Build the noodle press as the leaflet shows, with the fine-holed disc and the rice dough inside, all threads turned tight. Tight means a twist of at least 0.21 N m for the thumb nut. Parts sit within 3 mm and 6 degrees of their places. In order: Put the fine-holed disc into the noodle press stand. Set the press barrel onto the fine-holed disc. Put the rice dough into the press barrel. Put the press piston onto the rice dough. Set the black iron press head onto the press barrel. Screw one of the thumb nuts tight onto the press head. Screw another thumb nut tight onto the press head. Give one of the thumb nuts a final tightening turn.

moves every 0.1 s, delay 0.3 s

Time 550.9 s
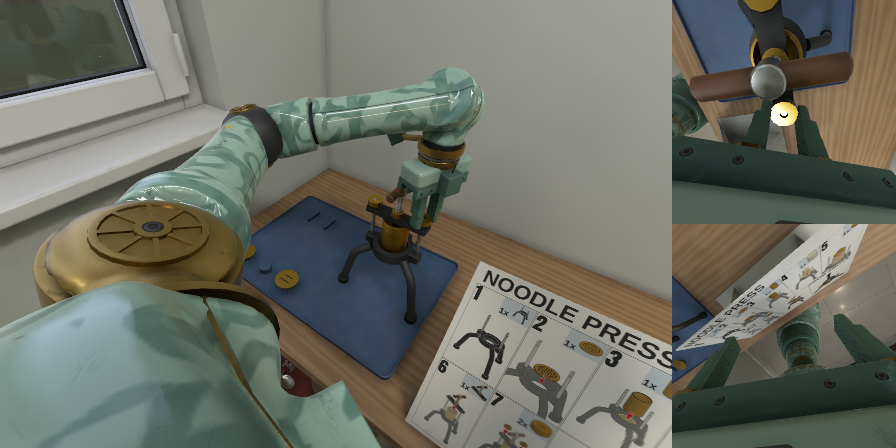C539 R589558281500600500549500413110e592507209 L541593362500600499588500548027e469550361

L499501499500547500500
L499501499500557500500
L499501499500558500500
L499501499500557500500
L499501499500557500500e503512498
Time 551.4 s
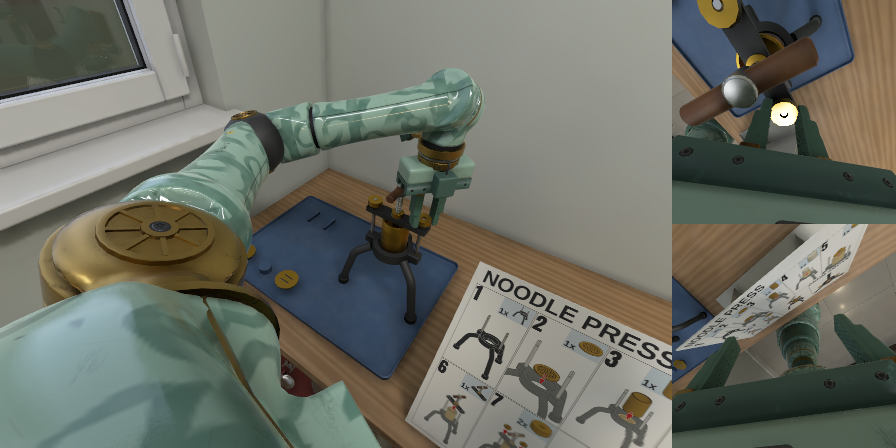C540 R589558281500600500549500413110e592507209 L541593362500600499600500497027e469553361

L499501499500558500500
L500501499500559500500
L500501499500558500500e505515496
L500501499500557500500
L500501499500558500500e502507498
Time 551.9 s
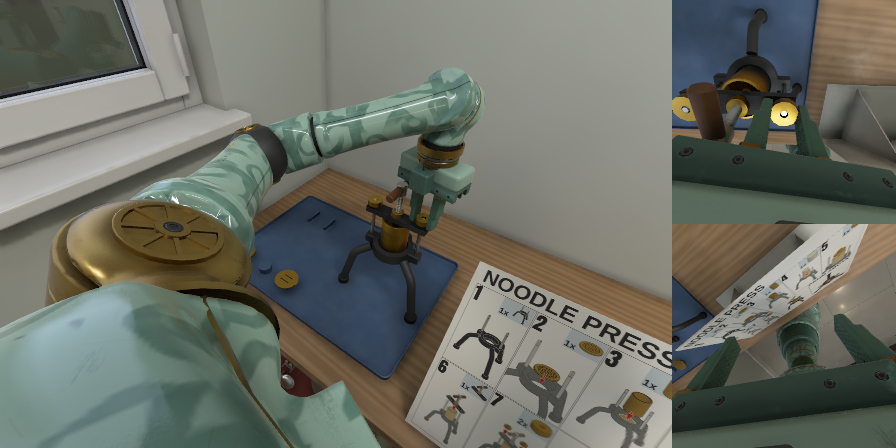C540 R589558281500600500549500413110e592507209 L540593362500600499547499412027e471557360

L500501499500558500500e500501500
L499501499500558500500e500500500
L499501499500557500500e499500500
L500501499500557500500
L500501499500558500500e501501500
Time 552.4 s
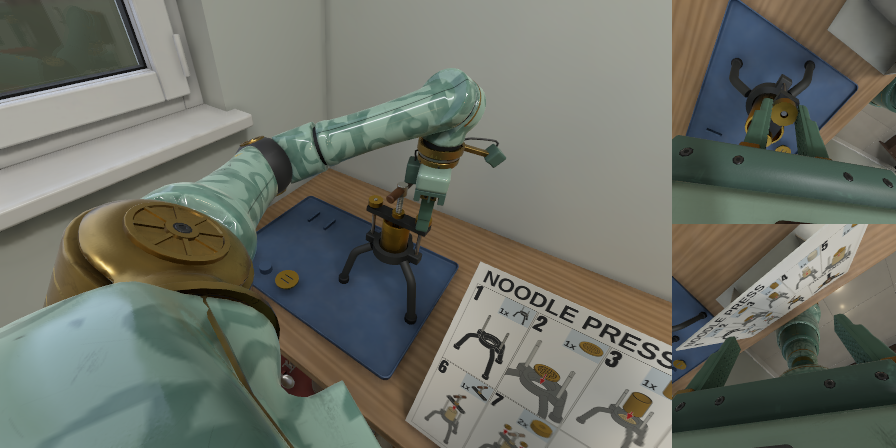C540 R589558281500600500549500413110e592507209 L540593362500600499447499415027e472561359

L500501499500558500500e499499500
L499501499500557500500e499499500
L499501499500558500500e500501500
L499501499500558500500e500502500
L499501499500558500500e500501500
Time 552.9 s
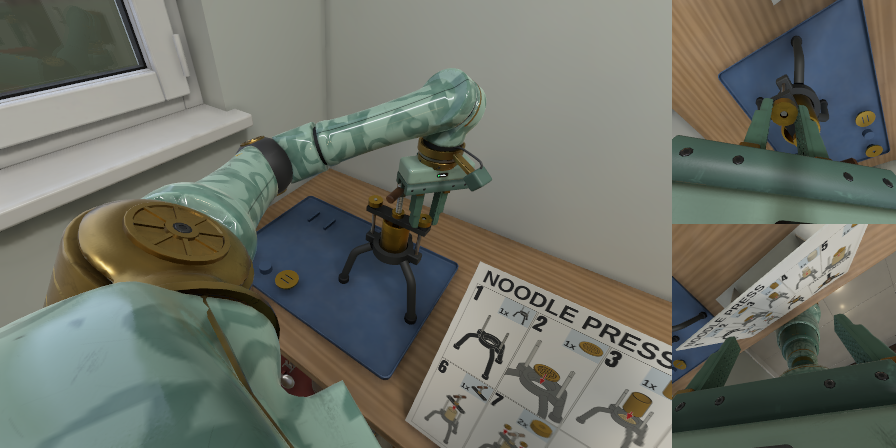C539 R589558281500600500549500413110e592507209 L541593362500600499400500503027e472561359

L499501499500557500500e500500500
L499501499500558500500e500500500
L499500499500557500500e500500500
L499500499500557500500e500500500
L499500499500558500500e500500500
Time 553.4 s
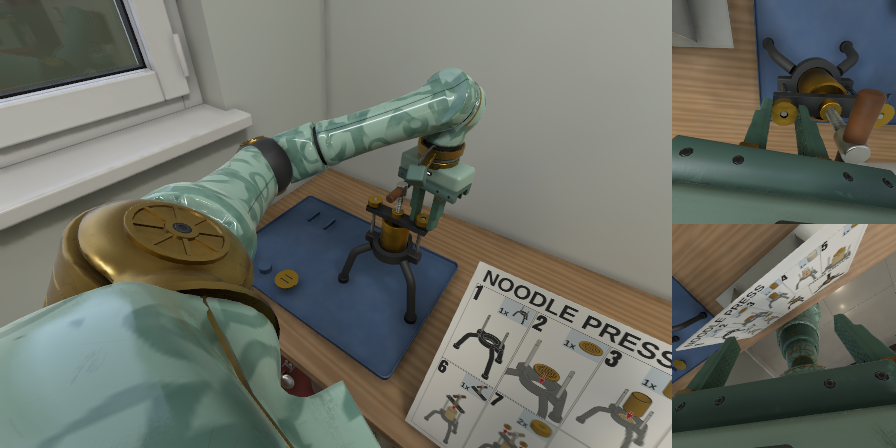C539 R589558281500600500549500413110e592507209 L541593362500600500453500588027e472561359

L499500499500558500500
L499500499500558500500
L499500499500557500500
L499500499500553500500e506515495
L499500500500533500500
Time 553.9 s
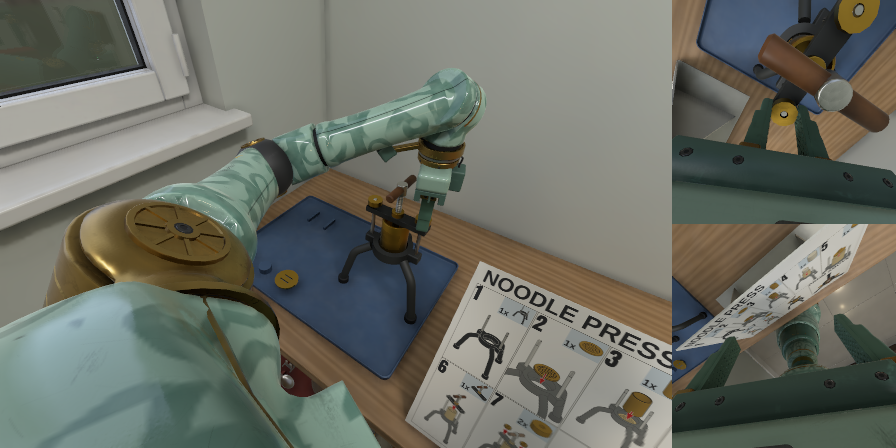C540 R589558281500600500549500413110e592506209 L541593362500600500553500585027e472563358

L499500500500513500500
hold
hold
L500501500500499500513
hold
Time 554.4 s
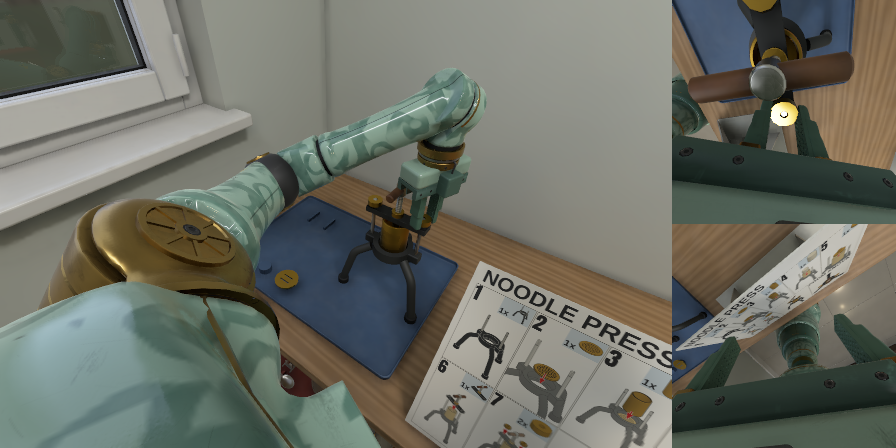C539 R589558281500600500549500413110e592506209 L541593362500600499588500548027e474567357

hold
L499499499
L499499499500496500500
L499499499500477500500
L500499500500456500500e497490503
